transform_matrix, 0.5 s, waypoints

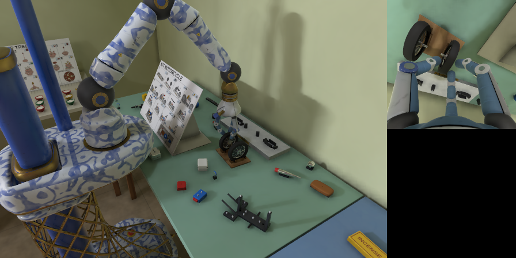R 506 -104 92, 0 0 -100, 10 100 0, 28, tips 0 -32 146, 15 8 147, -15 9 147. Base. Camera -29 -804 674, 40 74 -54, 87 -49 -3
matrix: -0.995 0.096 0.004 0.506 0.096 0.995 -0.003 -0.104 -0.004 -0.002 -1.000 0.092; gripper: 0.028; thumb: 0.000 -0.032 0.146; index: 0.015 0.008 0.147; middle: -0.015 0.009 0.147
base: 0.000 0.000 0.000

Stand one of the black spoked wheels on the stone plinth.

matrix: -0.996 0.087 -0.002 0.507 0.087 0.996 -0.003 -0.104 0.002 -0.003 -1.000 0.091; gripper: 0.017; thumb: 0.000 -0.028 0.146; index: 0.009 0.005 0.147; middle: -0.010 0.005 0.147
